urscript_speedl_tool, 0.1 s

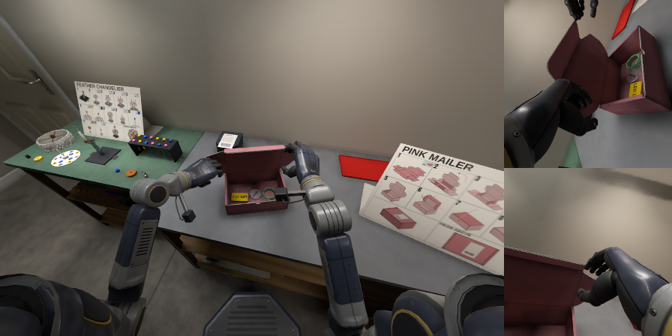R 112 381 392, -29 63 72, 20 -69 69, 43, tips 15 18 124, 21 76 125, 4 76 125, -12 77 122, -27 79 109. L -143 482 397, 5 84 54, -77 37 -51, 32, tips 15 -23 124, 21 -70 125, 4 -70 125, -12 -71 122, -28 -73 109. Base. Head 0 47. Camera 1423, 0 73 68, 100 0 0

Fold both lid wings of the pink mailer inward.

speedl(in_tool([-0.124, 0.050, 0.015, 0.18, 0.15, 0.36]), a=5) # right
rq_move(141) # right
set_thumb([0.000, 0.000, 0.000]) # right
set_index([0.000, 0.000, 0.000]) # right
set_middle([0.000, 0.000, 0.000]) # right
set_ring([0.000, 0.000, 0.000]) # right
set_little([0.000, 0.000, 0.000]) # right
speedl(in_tool([-0.055, 0.031, -0.045, 0.08, 0.42, -1.05]), a=5) # left
rq_move(170) # left
set_thumb([0.000, 0.000, 0.000]) # left
set_index([0.000, 0.000, 0.000]) # left
set_middle([0.000, 0.000, 0.000]) # left
set_ring([0.000, 0.000, 0.000]) # left
set_little([0.000, 0.000, 0.000]) # left
set_base([0.000, 0.000, 0.00])
set_head([0.00, 0.00])
